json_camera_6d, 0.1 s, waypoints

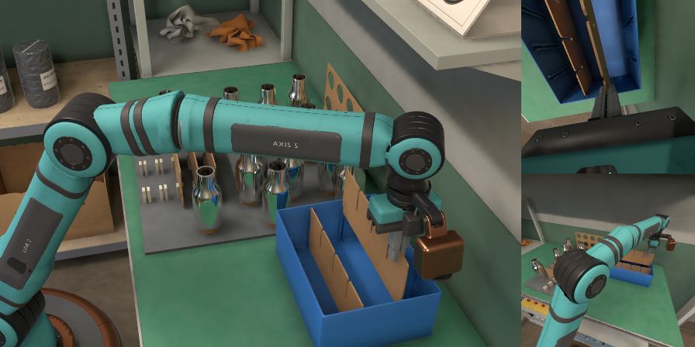R 236 137 1081, 0 80 59, 97 -15 21, 2. Base. Camera 937, 0 -81 -59
{"arm": {"position": [0.236, 0.137, 1.081], "rotation": [-0.256, -0.574, 0.778, 0.967, -0.152, 0.206], "gripper": 0.002}, "base": [0.000, 0.000, 0.000]}

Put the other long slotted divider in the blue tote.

{"arm": {"position": [0.236, 0.189, 1.120], "rotation": [-0.257, -0.575, 0.777, 0.967, -0.152, 0.207], "gripper": 0.000}, "base": [0.000, 0.000, 0.000]}
